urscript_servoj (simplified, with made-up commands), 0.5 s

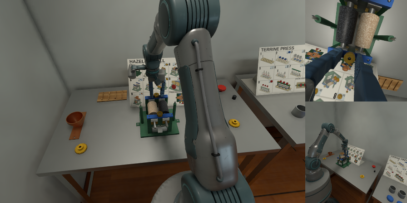R joints -9 33 97 0 50 12, 590 92 155, 0 0 -100, 4 100 0, 38. Torso joints 192. Base. Camera -80 147 713, 74 -6 -67, -9 -100 -2
servoj([-0.1634, 0.5736, 1.7010, -0.0018, 0.8667, 0.2092])
rq_move(148)
set_torso([0.192])
set_base([0.000, 0.000, 0.0000])

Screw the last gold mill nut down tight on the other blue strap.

servoj([-0.1493, 0.5382, 1.7669, -0.0032, 0.8357, -0.9913])
set_base([0.000, 0.000, -0.0002])
